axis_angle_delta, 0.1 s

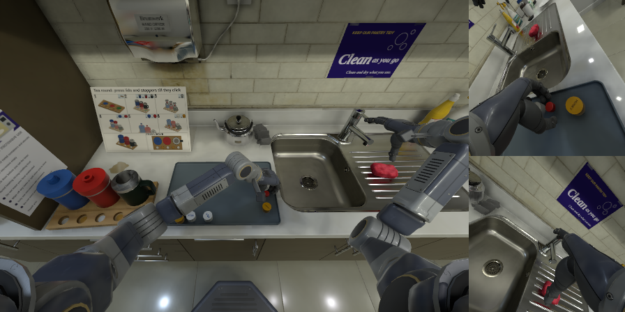R 540 -485 223, 21 0 -98, 98 1 21, 96, tips -12 -11 117, 26 138 102, 4 140 113, -16 134 108, -36 121 88. L 465 -127 27, 0 0 -100, -35 94 0, 41, tips 15 -19 124, 24 -75 126, 6 -74 125, -10 -40 66, -22 -39 60. Base. Head 0 49. Camera 112 -2 651, 66 0 -75, 0 -100 0

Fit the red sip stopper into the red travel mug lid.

right position: 0.0 0.0 0.0; index: 0.0 0.1 -0.1; middle: -0.1 0.0 0.0; ring: 0.0 -0.1 0.0; little: 0.0 0.0 0.0
left position: -0.2 -0.1 0.0; gripper: 4.0; thumb: 0.0 0.0 0.0; middle: 0.0 0.0 0.0; ring: 0.0 0.0 0.0; little: 0.0 0.0 0.0
base: 0.0 0.0 0.0
